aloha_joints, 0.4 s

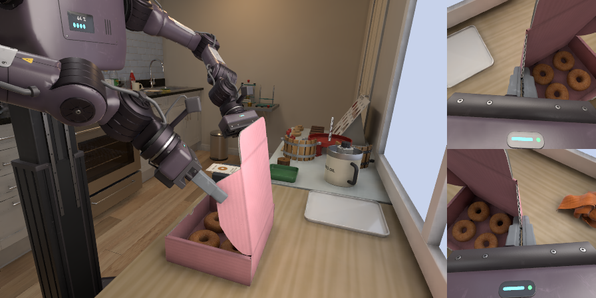R joints 47 59 -79 112 -19 -31 -109, 528 -125 202, 62 36 -69, 57 -82 9, 3. L joints 53 62 -87 114 -16 -31 -107, 522 145 201, 63 -34 -70, -55 -83 -9, 3. Torso joints 865. Base. Camera 697 -522 424, -36 88 -30, 92 38 2
[0.930, 1.089, -1.517, 1.987, -0.273, -0.534, -1.860, 0.02, 0.824, 1.028, -1.373, 1.958, -0.326, -0.545, -1.910, 0.02, 0.865, 0.000, 0.000, 0.000]

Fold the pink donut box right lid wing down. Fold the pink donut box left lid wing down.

[0.828, 1.011, -1.607, 2.043, 0.123, -0.840, -1.905, 0.04, 0.717, 0.951, -1.473, 2.015, 0.108, -0.843, -1.997, 0.04, 0.865, 0.000, 0.000, 0.000]
